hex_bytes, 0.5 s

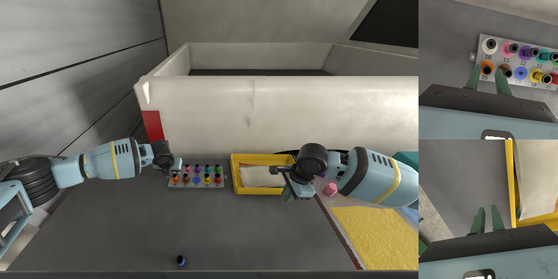R 295 509 271, 0 100 -1, 0 1 100, 15. L -173 556 419, 1 95 31, 100 0 -6, 32. Base. Head 0 40. Camera 635, 0 64 77, 100 0 0

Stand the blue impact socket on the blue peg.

800800800800800800DBF6668827657FB7C082DA32800800800800800
